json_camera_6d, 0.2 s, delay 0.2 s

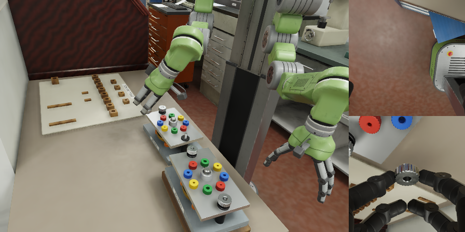R -100 -37 775, -53 60 61, -38 47 -79, 22, tips 18 -19 147, 18 20 147, -18 8 143, -18 -8 143. L 319 157 630, -7 84 54, -64 -45 63, 126, tips 18 74 147, 18 -74 147, -18 -74 147, -18 74 147. Base. Camera 520, 7 -84 -53
{"right": {"position": [-0.100, -0.037, 0.775], "rotation": [0.759, 0.650, 0.019, -0.384, 0.472, -0.794], "gripper": 0.022, "thumb": [0.018, -0.019, 0.147], "index": [0.018, 0.020, 0.147], "middle": [-0.018, 0.008, 0.143], "ring": [-0.018, -0.008, 0.143]}, "left": {"position": [0.319, 0.157, 0.630], "rotation": [-0.769, 0.299, -0.565, -0.636, -0.450, 0.627], "gripper": 0.126, "thumb": [0.018, 0.074, 0.147], "index": [0.018, -0.074, 0.147], "middle": [-0.018, -0.074, 0.147], "ring": [-0.018, 0.074, 0.147]}, "base": [0.000, 0.000, 0.000]}

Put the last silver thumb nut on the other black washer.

{"right": {"position": [-0.011, -0.007, 0.724], "rotation": [0.763, 0.646, 0.007, -0.392, 0.472, -0.790], "gripper": 0.007, "thumb": [0.018, -0.009, 0.144], "index": [0.018, 0.006, 0.142], "middle": [-0.018, 0.008, 0.142], "ring": [-0.018, -0.008, 0.142]}, "left": {"position": [0.319, 0.157, 0.630], "rotation": [-0.769, 0.298, -0.566, -0.636, -0.451, 0.627], "gripper": 0.126, "thumb": [0.018, 0.074, 0.147], "index": [0.018, -0.074, 0.147], "middle": [-0.018, -0.074, 0.147], "ring": [-0.018, 0.074, 0.147]}, "base": [0.000, 0.000, 0.000]}
